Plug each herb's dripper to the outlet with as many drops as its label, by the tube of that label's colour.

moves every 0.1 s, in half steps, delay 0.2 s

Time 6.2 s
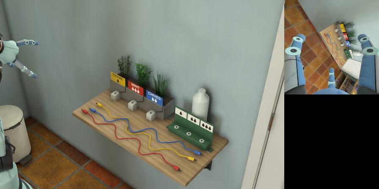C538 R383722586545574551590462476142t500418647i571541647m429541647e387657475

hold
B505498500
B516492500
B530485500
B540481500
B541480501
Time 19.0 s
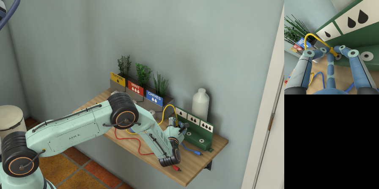C538 R538809587519515597534592479011t500485647i514508648m490502644e481726514

hold
Rt500513494
hold
R500510500
R500512500
R500514500
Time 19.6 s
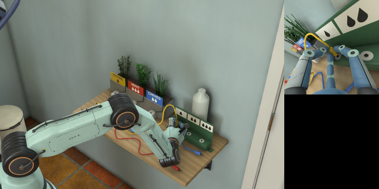C538 R538810587519515597534592480011t500485647i514506647m490501643e482727514

R500516500
hold
hold
hold
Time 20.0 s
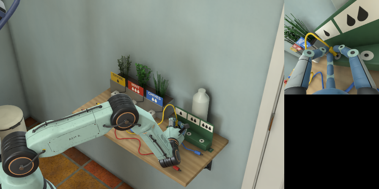C538 R538811587519514597534592480011t500483648i515505647m491500643e482728514

R500518496t500518491i478491487m513498493
R501522494t500531481i464483471m527490479
R502522496t500542467i453477449m538484460
R501526498t500543465i453477447m538485458
R500530500m536490462
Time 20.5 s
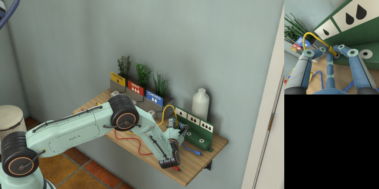C538 R538811587519514597535592480011t500483648i515504647m492496641e482729514

R499534502m535492464
R498534504
R498532506
R498532506
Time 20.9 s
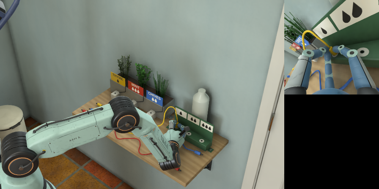C538 R539813586519513597535592481011t500483647i512504646m494490639e483730514

hold
R497522507
R497514507
R497508507
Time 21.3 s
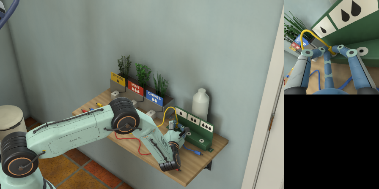C538 R539813586519513597535592481013t500482647i513502646m494489638e483731514

R497502507
R497502507
hold
hold
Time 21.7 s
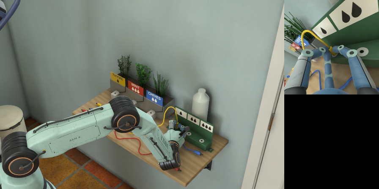C538 R539812586519514597534592480011t500483646i512504646m494490638e482729514

hold
Rt500538471i459477455m532491468
Rt500522486i474486479m519498487
Rt500501498i499500497m496510503
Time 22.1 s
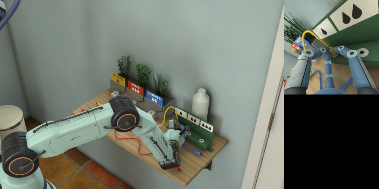C538 R539812586519515597535592479010t500485646i511506646m493490639e482729514

Rt500493501i509506501m485516508
R496508505t500492501i509506501m484516508
Rt500492501i508507501m489516506
Rt500497500i504503501m490515505
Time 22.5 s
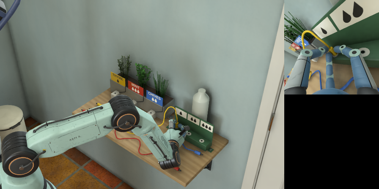C538 R538813586519515597534592479017t500481646i516508646m488498642e482729514

Ri501500500m491516505
Rt500501500i499499500m490518505
R501506503t500501500m489519506
R502504501m488521506
R502502496m488522506
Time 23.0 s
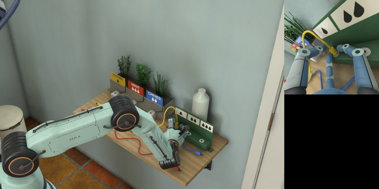C538 R538812586519515597534592479027t500476647i521512647m483501643e482729514

R502498490m488523505
R502494481m490523505
R498490469496496500500
R495486450489490500500m494519503
